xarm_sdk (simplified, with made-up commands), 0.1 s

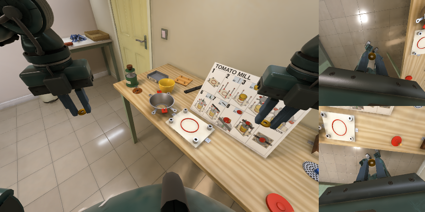R 333 -232 320, 0 1 -100, -42 -91 -1, 21. L 334 237 318, -1 0 -100, 42 -91 0, 21. Base. Head 5 42. Camera 113 9 546, 74 6 -67, 9 -100 0
right.set_servo_cartesian([332.8, -232.3, 319.6, -179.6, 0.0, -24.7])
right.set_gripper_position(160)
left.set_servo_cartesian([334.0, 236.5, 317.5, -180.0, 0.7, 25.0])
left.set_gripper_position(165)
base.move(0.0, 0.0, 0.0)
head.move(4.9, 42.1)

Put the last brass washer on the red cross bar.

right.set_servo_cartesian([332.4, -233.6, 319.4, -179.5, 0.1, -24.7])
right.set_gripper_position(143)
left.set_servo_cartesian([333.6, 235.3, 318.0, -179.9, 0.7, 25.0])
left.set_gripper_position(147)
base.move(-1.4, -9.4, -1.6)
head.move(4.8, 42.1)
